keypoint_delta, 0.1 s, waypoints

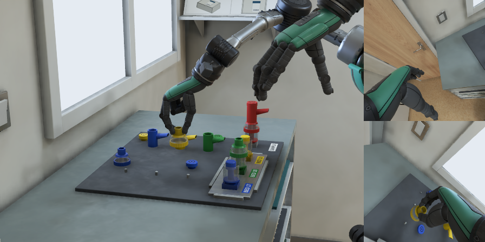R -14 409 1346, -1 100 0, -97 -1 24, 13, tips 14 33 125, 24 60 126, 6 61 125, -10 41 59, -21 40 53. L 185 216 926, 1 100 0, 99 -1 11, 96, tips 15 12 123, 21 -106 124, 4 -106 125, -13 -107 122, -28 -104 102. Base. Camera 553, 0 28 96, 100 2 0

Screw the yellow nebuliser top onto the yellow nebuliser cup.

R526483518492499505514500495t504522492i497487495m499490496r500500499l500501499 L499500500 B500501500
